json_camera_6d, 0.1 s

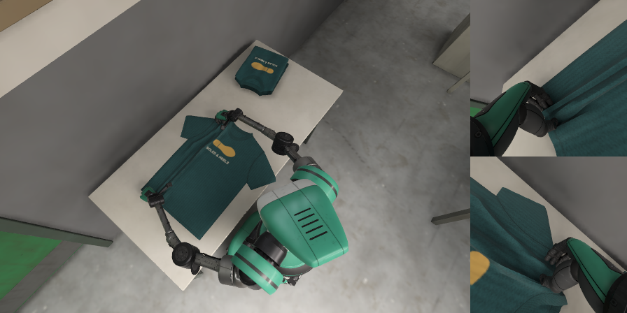R -87 -209 1649, -2 39 92, -78 -58 23, 29, tips 15 26 124, 21 70 125, 4 70 125, -12 70 122, -28 71 109. L -461 224 1461, -1 39 92, 79 57 -23, 29, tips 15 -24 124, 21 -68 125, 4 -69 125, -12 -70 122, -28 -71 109. Base. Camera 2248, 0 -40 -92
{"right": {"position": [-0.087, -0.209, 1.649], "rotation": [-0.624, 0.715, -0.315, -0.781, -0.579, 0.233], "gripper": 0.029, "thumb": [0.015, 0.026, 0.124], "index": [0.021, 0.070, 0.125], "middle": [0.004, 0.070, 0.125], "ring": [-0.012, 0.070, 0.122], "little": [-0.028, 0.071, 0.109]}, "left": {"position": [-0.461, 0.224, 1.461], "rotation": [0.619, -0.720, 0.314, 0.785, 0.574, -0.232], "gripper": 0.029, "thumb": [0.015, -0.024, 0.124], "index": [0.021, -0.068, 0.125], "middle": [0.004, -0.069, 0.125], "ring": [-0.012, -0.070, 0.122], "little": [-0.028, -0.071, 0.109]}, "base": [0.000, 0.000, 0.000]}

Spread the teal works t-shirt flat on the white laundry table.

{"right": {"position": [-0.087, -0.206, 1.654], "rotation": [-0.624, 0.716, -0.314, -0.781, -0.576, 0.239], "gripper": 0.027, "thumb": [0.015, 0.030, 0.124], "index": [0.021, 0.068, 0.125], "middle": [0.004, 0.068, 0.125], "ring": [-0.012, 0.065, 0.122], "little": [-0.028, 0.067, 0.109]}, "left": {"position": [-0.461, 0.227, 1.466], "rotation": [0.619, -0.719, 0.316, 0.785, 0.571, -0.239], "gripper": 0.024, "thumb": [0.015, -0.031, 0.123], "index": [0.021, -0.065, 0.125], "middle": [0.004, -0.067, 0.125], "ring": [-0.012, -0.063, 0.122], "little": [-0.028, -0.065, 0.109]}, "base": [0.000, 0.000, 0.000]}
